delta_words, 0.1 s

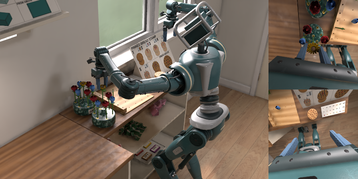R 243 838 2074, 0 100 0, 61 0 80, 110. L -170 976 1668, -1 100 1, 74 0 67, 39. Base. Camera 1229, 1 51 86, 100 -1 0

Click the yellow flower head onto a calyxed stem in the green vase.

R right 0 L right 1 down 13 away 2 close 10 B500500500
